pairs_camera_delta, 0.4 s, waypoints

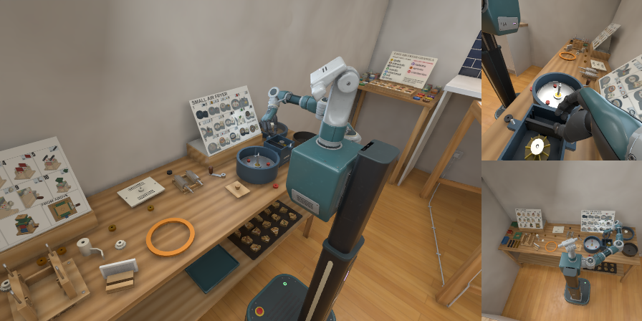R 181 -151 1399, 25 94 21, -73 33 -60, 12, tips 15 33 125, 24 60 125, 6 60 125, -10 39 65, -22 39 59. Base. Camera 815, 5 -83 -55

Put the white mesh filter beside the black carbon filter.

position x=+0 y=-6 z=-4 rotation rx=-0.1 ry=+0.0 rz=-0.1 thumb thumb_x=+0 thumb_y=-1 thumb_z=+0 index index_x=+0 index_y=+0 index_z=+0 middle middle_x=+0 middle_y=+0 middle_z=+0 ring ring_x=+0 ring_y=+1 ring_z=+1 little little_x=+0 little_y=+0 little_z=+0
